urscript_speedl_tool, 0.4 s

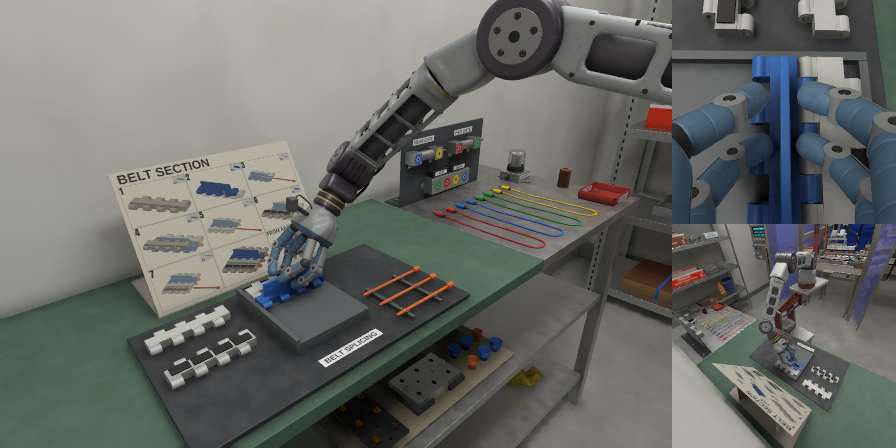R -111 412 718, -54 74 -41, -64 -4 77, 17, tips 18 -17 147, 18 16 147, -18 16 147, -18 -15 146. Base. Camera 490, -1 39 92, 100 3 0

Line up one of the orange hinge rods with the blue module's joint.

speedl(in_tool([0.008, 0.001, -0.019, 0.00, 0.00, 0.00]), a=5)
rq_move(216)
set_thumb([0.000, 0.003, 0.000])
set_index([0.000, 0.000, 0.000])
set_middle([0.000, 0.000, 0.000])
set_ring([0.000, 0.000, 0.000])
set_base([0.000, 0.000, 0.000])
